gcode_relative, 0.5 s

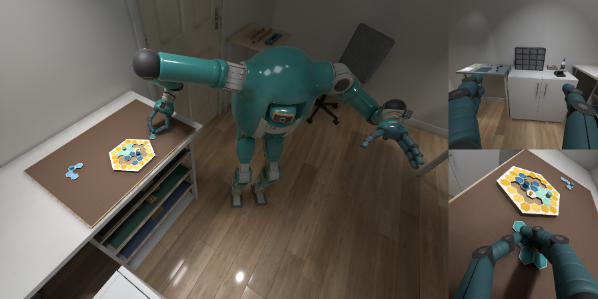R 95 -581 891, 64 -46 -62, -27 -89 38, 2, tips 0 -11 145, 12 3 144, -12 14 147. L 470 217 1111, 82 -57 -7, -57 -82 -3, 126, tips 0 75 145, 12 -74 147, -12 -74 147. Base. Camera 828 -376 1596, -64 11 -76, 11 99 5

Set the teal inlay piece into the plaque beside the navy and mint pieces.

T1 G91 G1 X0.8 Y0.1 Z11.2 A0.0 B0.0 C0.0 S0.0
T1 M100 (thumb) 0.0 -1.7 -0.2
T1 M100 (index) 0.0 0.6 1.2
